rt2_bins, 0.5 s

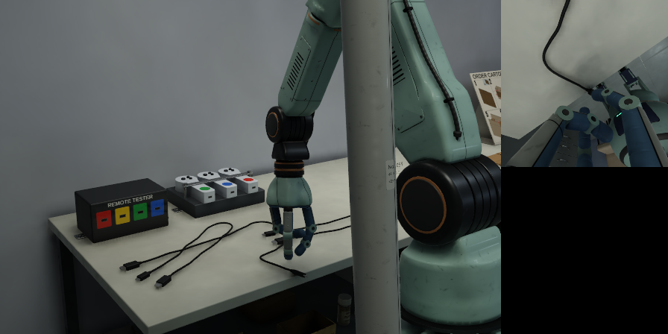R 311 9 49, -17 10 -98, -94 -32 13, 31, tips 0 28 103, 18 11 147, -18 10 147. Base. Camera -467 661 525, 78 -56 -29, -58 -82 1

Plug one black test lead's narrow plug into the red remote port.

0 118 122 122 150 128 121 200 128 128 128 128 128 128 128 128 128 128 128 128
